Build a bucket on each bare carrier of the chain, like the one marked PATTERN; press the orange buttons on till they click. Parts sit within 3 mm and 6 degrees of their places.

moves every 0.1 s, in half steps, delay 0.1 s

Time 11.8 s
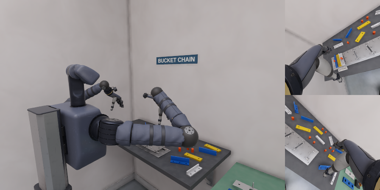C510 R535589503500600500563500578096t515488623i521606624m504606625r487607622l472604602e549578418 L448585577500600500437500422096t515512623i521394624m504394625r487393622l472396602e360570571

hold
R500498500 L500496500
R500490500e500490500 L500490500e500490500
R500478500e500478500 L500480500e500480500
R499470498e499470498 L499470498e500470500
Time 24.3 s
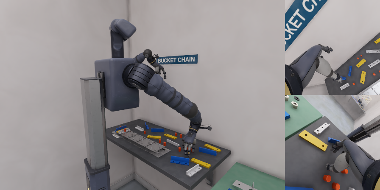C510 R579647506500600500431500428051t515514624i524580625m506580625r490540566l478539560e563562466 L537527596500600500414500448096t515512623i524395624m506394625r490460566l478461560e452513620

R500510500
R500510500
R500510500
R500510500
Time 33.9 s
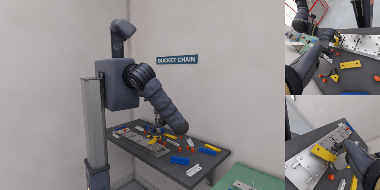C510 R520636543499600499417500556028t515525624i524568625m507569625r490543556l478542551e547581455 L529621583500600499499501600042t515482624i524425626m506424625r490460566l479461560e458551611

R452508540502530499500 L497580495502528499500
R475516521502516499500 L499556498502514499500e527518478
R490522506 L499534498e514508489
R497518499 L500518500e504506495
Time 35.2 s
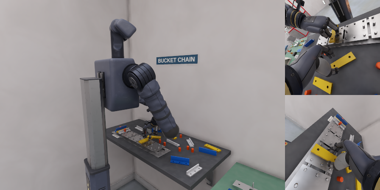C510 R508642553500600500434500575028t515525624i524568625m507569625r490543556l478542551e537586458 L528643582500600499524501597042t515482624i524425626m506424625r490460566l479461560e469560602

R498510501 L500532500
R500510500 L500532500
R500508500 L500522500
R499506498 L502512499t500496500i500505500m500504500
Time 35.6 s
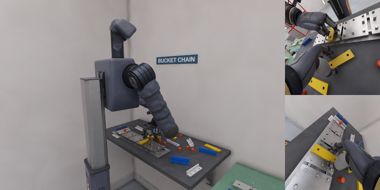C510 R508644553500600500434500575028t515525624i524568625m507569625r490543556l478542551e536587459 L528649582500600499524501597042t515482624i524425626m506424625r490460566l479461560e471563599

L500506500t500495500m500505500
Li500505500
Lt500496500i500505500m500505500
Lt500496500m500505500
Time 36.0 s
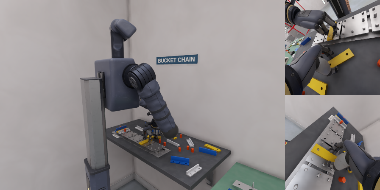C510 R508645553500600500434500575028t515525624i524568625m507569625r490543556l478542551e536587459 L528651582500600499524501597033t515477624i524430626m506429625r490460566l479461560e472563598

Lt500497499i500502499m500501499
Lt501488497i499506498m500504498r500500498l500500498
Lt502479494i499510497m500508497r500500497l501500497
Lt502476493i499512497m500510496
Li499513497m500511497r500500497l501499497
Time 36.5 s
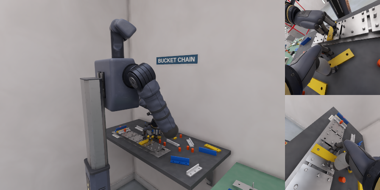C510 R508645553500600500434500575028t515525624i524568625m507569625r490543556l478542551e536587459 L528651582500600499524501597030t515475624i524431625m506431625r490460564l479461558e471563598

Li498513497r500500497
Rt502518495i498491498m500492497 Ll500500498
R500500500t501506499i499497499m500497499 Lr500500497l500500498
R500502500t500499500i500501500m500501500
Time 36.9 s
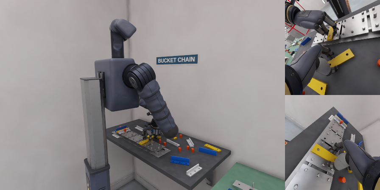C510 R508645553500600500434500575029t515525624i524568625m507569625r490543556l478542551e536587459 L528651582500600499524501597029t515475624i524432625m506432625r490460561l479460555e471563598

Rt500498500i501502500m500502500 Lr500499497l500499498
R500500500t500497500i501503500m500503500
R502490499t500496500i500503500m500503500 Lr500499498l500499498
R501476497t500500501i499496500m500496500r500497510l501497509
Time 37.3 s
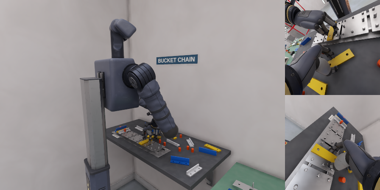C510 R508645553500600500434500575033t515523624i524571625m507571625r490543556l478542551e536587459 L528651582500600499524501597029t515475624i524432625m506432625r490459558l478459553e471563598

R505466492500494500500t500500501m500496500
R511464484500484500500 L499496498r500499499l500499499
R527476464501464502500i500495500m500496500r500500503 L499486498499498498500
R543492444499444503500t500500499m500496500 L494472499499494498500
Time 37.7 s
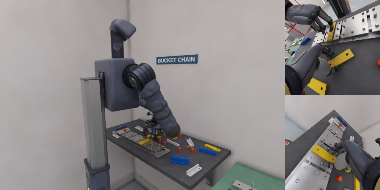C510 R509638551500600500430500571031t515522625i523568625m507568625r490540565l479539559e540585458 L528651581500600499524501597029t515475624i524432625m506432625r490459557l478459552e471563598

R559500425499428503500t500507499i500499500m499499500 L475450494500482500500t503477493r499498499
R566500413501414502500t501517496i499495498m499495498r500501498l500501498 L452434488500464500500
R568498409501408502500t500505500i500499500m500499500r500500501l500501500 L419444481500440500500e359458554
R567500408499408503500t500499500i500501500m500500501r500500501l501500500 L391466474500422500500e337450542
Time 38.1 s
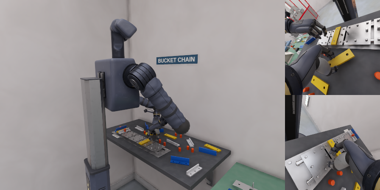C510 R521637535499600501404499526022t515528624i523564625m506565625r490540566l479539560e551578455 L523641580500600500509500600029t515475624i524432625m506432625r490457556l478458551e458559606

R569500407498408504500t500504499i500497500m500497500r500500499l500500499 L384486470497414499500e337444523
R570500405497408502500t500499501i500501501m500500501r499500500l500499500 L391496470497416499500e359438509
R571500407498408501500t500507499i500497500m500497499r500500499l500500499 L417502474497436499500
R571502407497408502500t499497502i501502501m500502501r500500501l500500501 L446506482497458499500
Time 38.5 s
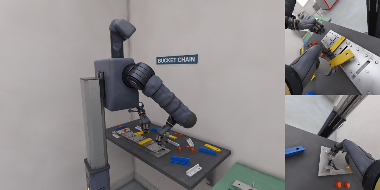C510 R536637515497600499409497458014t516533623i523562625m506562625r490540565l479539559e560570455 L499637574501600500450500587029t516475624i523432625m506432625r490457556l478458551e424547612

R568502414497414502500t500498501e537458488 L473514491498478501500
R559502425497424499500i500502500e543446489 L491520496500492500500
R543504444497444499500e535452495 L499518498
R525508465497466499500t500499500e518474498 L500512500
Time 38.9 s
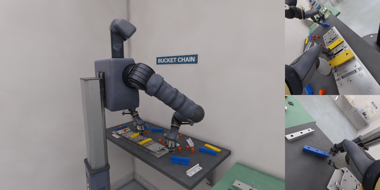C510 R550637497498600497452496412018t515531625i524563626m506564626r490540566l478539559e568561451 L491639572501600499433501575029t516475624i523432625m506432625r490457556l478458551e417543611

R513516483498484501500
R503520493498494501500
R500516500
R500510500
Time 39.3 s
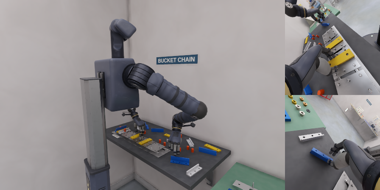C510 R554640492498600495467495406019t515530625i523564625m506564626r490540566l478539559e570558451 L491641572501600499433501575029t516475624i523432625m506432625r490457556l478458551e417544611

R500504500 L500500500
hold
hold
R500504500 L500500500
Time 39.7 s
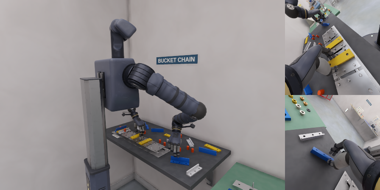C510 R554642492498600495467494406019t515530625i523564625m506564626r490540566l478539559e569559452 L491641572501600499433501575029t516475624i523432625m506432625r490457556l478458551e417544611

R501510502502500499500 L501502502498500501500
R501520502
R500526500 L501504502498500501500
R500522500 L501508502
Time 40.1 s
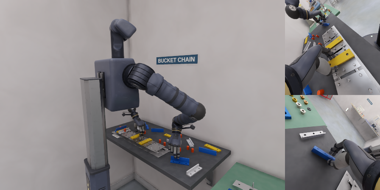C510 R554645492498600496467495406019t515530625i523564625m506564626r490540566l478539559e569560452 L491641572501600498434502575029t516475624i523432625m506432625r490457556l478458551e418545611

R500514500t500505500i500496500m500495500 L500510500
Rt500506500i500495500m500494500 L500510500
R499504498 L498510501
Rt500505500i500495500m500494500 L500508500
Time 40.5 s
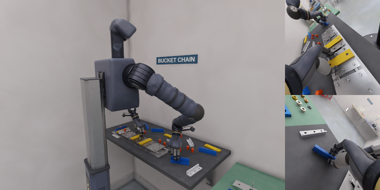C510 R554648492498600496467495406011t515534625i523560625m506559626r490540566l478539559e567561453 L491644572500600498434502575029t516475624i523432625m506432625r490457556l478458551e418546610

R500500500t500505500i500495500m500494500 L500506500
Rt500505500i500495500m500494500
Rt500500499i500495500m500499499
Rt500506498i500498499m500497498
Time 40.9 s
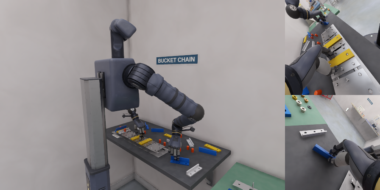C510 R554648492498600496467495406003t515537625i524556626m506555627r490540566l478539559e567562453 L491645572500600498433502575029t516475624i523432625m506432625r490457556l478458551e418547610

Rt501515494i499494497m500493496r500500498l501500498
Rt502524491i498491496m499489495r500500497
Rt503526489i497489495m499488494l501500497
Rr500500497
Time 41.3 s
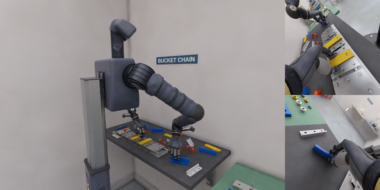C510 R554648492498600496467495406001t515539624i524555625m506554626r490540564l479539558e567562453 L491645572500600498433502575029t516475624i523432625m506432625r490457556l478458551e418547610

Rm499488494r500500497l500500498 Lt501477493i499512497m499510496
R500498500l500500498 Lt501483496i499509498m499508497
R500488500500502500500r500500497l500500498 L500502500t500494499i500503499m500503499
R496472505500506500500 Lt500501500i500499500m501499500
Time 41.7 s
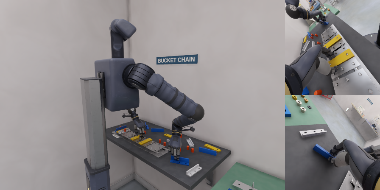C510 R554647492498600496467495406000t515539624i523555625m507554625r490540561l479539555e567562453 L491645572500600498433502575029t516475624i524432626m506432625r490457556l478458551e418547610

R484448520500520500500t502524490r500501497l500501498 Lt500502500i500498500m501498500
R471428540500536500500 L500500500t500503500i500497500m500497500
R452436566500558500500 L500488500t500504500i500496500m500496500
R434456587500580500500r500501498l500501498e487512525 L499476503500498500500t499500500i500505500m500504500r501503510l501503509
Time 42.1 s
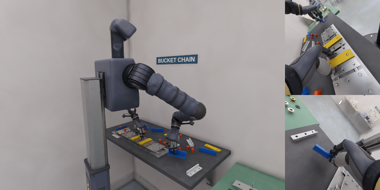C510 R549635499498600496448496415000t515539624i523555625m506554626r490541558l479540553e569559452 L491644572500600498434502575034t515478624i524429626m506429625r490457556l478458551e418547610

R425478598500590500500e478524526 L502466511500496500500i500506500m500505500
R421494603501594502500e471532518 L504464526500490500500t500499500r500502509
R421500603501598502500r499501499l500501499 L512478556499480498500i500504500m500505500
R421500603501598502500 L517492586499470498500t501491499i499504499m500503499r499500500l500500499
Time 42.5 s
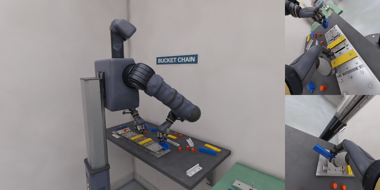C510 R533631520496600498406496467000t515539624i523555625m506554626r490542556l478541551e565564458 L492637577501600498429502571030t515478624i524434626m506433625r490460566l479461560e416542611

R419502604503598501500 L520500613499460498500t500497500i500502500m500503500r500500501l501500500
R420502605502596499500 L524500627499456498500t500496500
R424500601502592499500 L526500633499454498500t499498501
R429502590502586499500 L526500630502454499500t500497500
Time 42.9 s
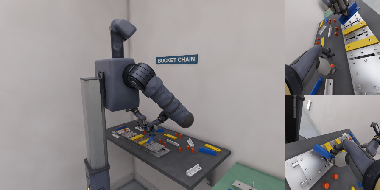C510 R515631543496600500408496538000t515539624i523555625m506554626r490542556l478542551e557572460 L497637602502600497411503546023t515474624i524436626m506436625r490460566l479461560e415540612

R444504569504566500500 L526500630502454499500t500496499i499503499m500502499r500500499
R462506545504542500500 L526500630502454499500t500498500i500500499m500499500e527512504
R482516523503522501500 L525500624502456499500i500499500m500499500e532512506
R494522509502508499500 L524500613503460498500
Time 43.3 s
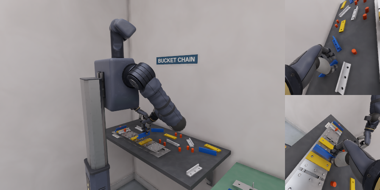C510 R505632556496600503432495573000t515539624i523555625m506554626r490542556l478542551e548579463 L502637631504600498401504512018t515470624i523438625m506437625r490460566l479461560e418543612

R500518500502502499500 L518504584502468499500
R499510498 L511506555502480499500
R499506498 L504514526502490499500
L502520506i500501500
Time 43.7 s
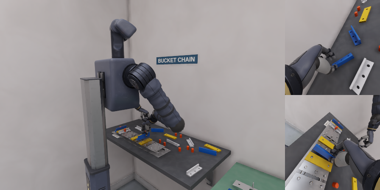C510 R505635557497600504434495575000t515539624i523555625m506554626r490542556l478542551e545580463 L506638647505600499400505492020t515470624i524436625m506436625r490460566l479461560e425547612

L500518500
L500510500
L500504500
hold
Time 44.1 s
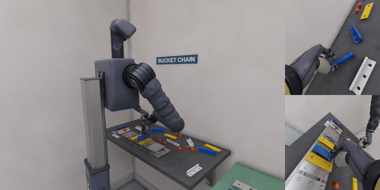C510 R504636557497600504434495575000t515539624i523555625m506554626r490542556l478542551e545580463 L506642649505600500401505491019t515470624i524436625m506436625r490460566l479461560e427550611

hold
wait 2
Le496510493
Le492520488
Le493524485
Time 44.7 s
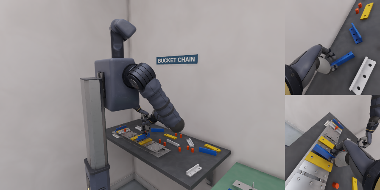C510 R505636557497600504434495575000t515539624i523555625m506554626r490542556l478542551e545580463 L506642649505600500401505491019t515470624i524437625m506436625r490460566l479461560e426551611

Le492526484
L500500500e494526483
Le495526482
Le497528481
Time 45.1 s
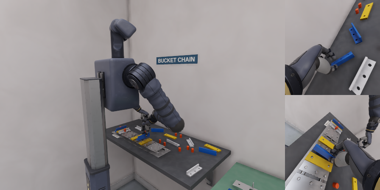C510 R504636557497600504434495575000t515539624i523555625m506554626r490542556l478542551e545580463 L506642648505600500401505491019t515470624i524437625m506436625r490460566l479461560e425556607

Le498526482
hold
hold
hold
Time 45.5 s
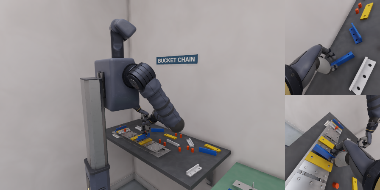C510 R504636557497600504434495575000t515539624i523555625m506554626r490542556l478542551e545580463 L506642648505600500401505491019t515470624i524437625m506436625r490460566l479461560e424561604

R502500499501498502500 L500504500
R501502497501494502500 L502510499
R501504497502494503500 L502518499503500501500
R501504497504494502500 L502524499
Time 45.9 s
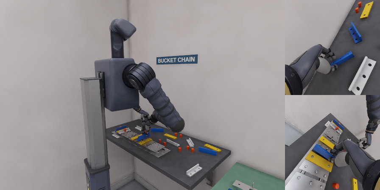C510 R505636557496600504432494573000t515539624i523555625m506554626r490542556l478542551e546580463 L506643648505600500401505491019t515470624i524437625m506436625r490460566l479461560e425562603

R501508497 L499520498
R499512498500498500500 L499512498
R499510498 L500506500
R500506500
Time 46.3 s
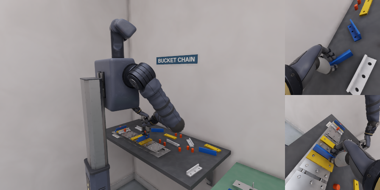C510 R505638556495600506430492571000t515539624i523555625m506554626r490542556l478542551e545580463 L506647648505600501401505491019t515470624i524437625m506436625r490460566l479461560e427564602

hold
hold
hold
R500504500 L499500498t500495500i500505500m500504500
R500508500 L499502498497500499500
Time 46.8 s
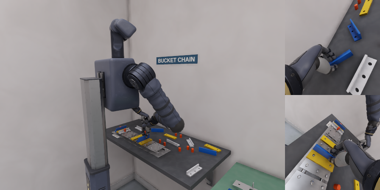C510 R505639556495600506430492571000t515539624i523555625m506554626r490542556l478542551e545581463 L506647648505600501401505491019t515470624i524437625m506436625r490460566l479461560e427564602

R499510498 Lt500495500i500505500m500505500
R500508500 Lt500496500i500506500m500505500
R500506500 Lt500496500i500505500m500505500
Lt500496500i500506500m500505500
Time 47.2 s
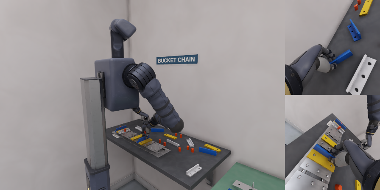C510 R505641556495600505430493571000t515539624i523555625m506554626r490542556l478542551e544581463 L506648648505600500401505491008t515465624i524442626m506441625r490460566l479461560e428564602

Lm500505500
Lt500501500i500501499m500505500
Lt500493498i499504498m500502499
Lt501483494i498508497m499505497r500500498l500500498
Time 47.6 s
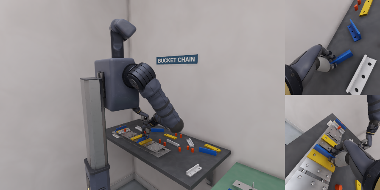C510 R504641556495600505430492571000t515539624i523555625m506554626r490542556l478542551e544581463 L506648648505600500401505491003t515464625i524446626m507446626r490460566l479461560e428564602

Rt501518493i499491496m499491495r500501500 L499498498t503474490i497511496m499508495r500500497l500500497
R500502500t500506498i500497499m500497499 L499490498500498500500t503474489i497512495m499510494
Rt500499500i500501500m500501500r500499500 L498478497500496500500i497513495m499511494r500500497l501500497
Rt500498500i499502500m500502500r500499500 L493454485501486502500r500500497
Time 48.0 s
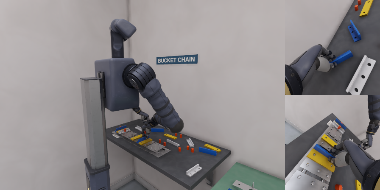C510 R505641557495600505430492571002t515538624i524555625m507555626r490543556l478542551e544581463 L506646648505600500401505490000t515462624i524447626m507446625r490460563l479461557e427564602

Rt500501500i499500500m500500499 L490436469501474502500l501499498
R501496497t500500499i500501500m500501500 L488446458500468500500r500500497l500500498e437444512
R503490498500502500500t500495500i500506500m500507500r500500501l500500501 L487468454499468498500e450478492
R506486498t500484499i501515499m500517499r500499502l500498504 L489478453499466498500r500499497l500500498e454504477
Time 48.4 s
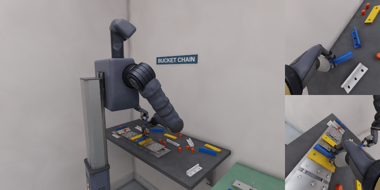C510 R505641556495600505430493571005t515537624i523557625m507556626r490542556l478542551e544581463 L503635641504600502404504472000t515462624i525447626m506446625r490460560l479461554e415553606

R504486500t500480500i500518500m500519499r500499506l500499503 L489480457499466498500e458520467
R508486497500504500500t500486500i500513500m500513500r500499505l501499504e514492496 L487484454499462498500
R526478493500512500500e520490483 L480490439500448500500r499499498l500499499
R543472489500518500500r500500502l501498504 L475496423501436502500
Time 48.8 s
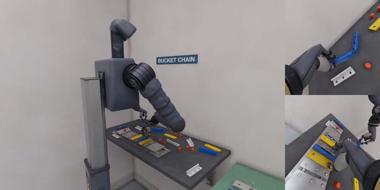C510 R506638556495600506432493573040t515520624i523574625m507574625r490541561l478541554e546580462 L501632632505600502413505450000t515462624i525447626m506446625r490459558l479460553e406557598

R566478481500526500500r500500502 L470498412501426502500
R597490474499538498500r500500502l501499503 L467500400500416500500t504475489r500498499l500499499
R620498469497546499500r500500502l500500502 L465502389500410500500
R627500469497550499500r500500502 L466500387501408502500e548578348
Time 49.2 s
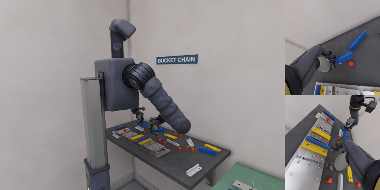C510 R521634553497600506448493585042t515518624i523575625m507576625r490540563l479539558e551579453 L494631613503600504452505412000t515462624i525447626m506446625r490458556l478459552e402578571

R628502470499552498500r500500502l500500501 L467500386499408503500e562560359
R628502470499552498500 L467502386498410501500e561540388
R628500470497552499500 L470504389498414501500e559526406
R628500470497552499500 L472504400499420503500e559516406
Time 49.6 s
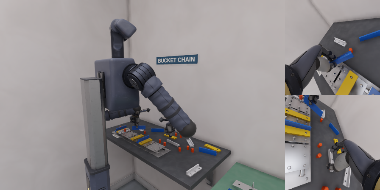C510 R553634545499600505490495599042t515518624i523575625m507576625r490540566l479539560e554577441 L485631586500600506528506404000t515462624i525447626m506446625r490457556l478459551e413591541

R628500470497552499500 L479506419498436501500i495513494
R630500469497552499500 L490508443498458501500
R630500469497552499500 L496514467497478502500
R628500470497552499500 L499522487498492501500
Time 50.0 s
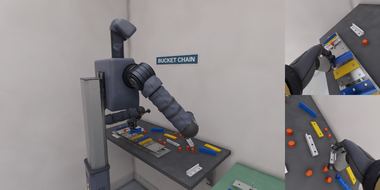C510 R582634538500600503530497595042t515518624i523575625m507576625r490540566l479539560e555576437 L481632571497600505565506424000t514462624i523447626m506446625r490457556l478459551e422593524

R628500473499552498500 L499520498498498501500
R628500473499550498500 L500514500
R622500472498548501500
R618500472498548501500 L502502499
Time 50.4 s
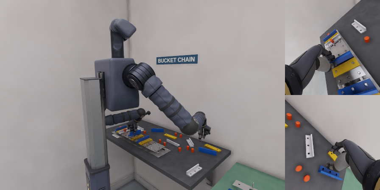C510 R607634533501600502560498580042t515518624i523575625m507576625r490540566l479539560e557574441 L480635570496600504567505426000t514462624i523447626m506446625r490457556l478459551e423592522

R596504479497540499500
R565510487499526498500
R537520495499514498500
R516532499499506498500
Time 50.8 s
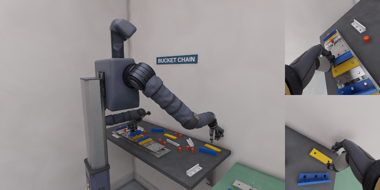C510 R629636527500600501582499558042t515518624i523575625m507576625r490540566l479539560e560571450 L480636570496600504567505426000t514462624i523447626m506446625r490457556l478459551e423592522

R503532501
R500522500
R498512501
R498504501
